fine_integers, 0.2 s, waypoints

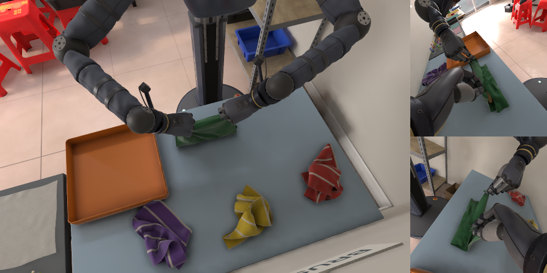R 414 -245 129, -26 0 -97, 8 100 -2, 0, tips 15 39 126, 23 52 126, 6 50 127, -10 43 56, -22 42 51. L 422 -74 144, -25 0 -97, -1 100 0, 0, tips 20 -53 122, 23 -69 125, 6 -54 124, -10 -43 56, -22 -42 50. Base. Camera 829 -262 847, -44 10 -89, 28 96 -3
41367,-24457,12925,-1178,-28813,110,0,1479,3944,12572,2346,5174,12596,561,5003,12698,-1001,4289,5597,-2169,4170,5059,42171,-7376,14432,139,-28839,-28,0,1954,-5321,12174,2317,-6875,12479,576,-5449,12436,-1039,-4260,5552,-2185,-4179,5047,0,0,0

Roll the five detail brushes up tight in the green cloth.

41282,-24466,12907,-1174,-28813,109,0,1631,5880,11889,2173,4404,12299,505,3973,12162,-1007,4250,5600,-2131,4171,5051,42089,-7383,14518,140,-28836,-28,0,1679,-6024,11838,2279,-6608,12401,538,-4989,12178,-1066,-4269,5546,-2102,-4098,5109,1,-1,-3
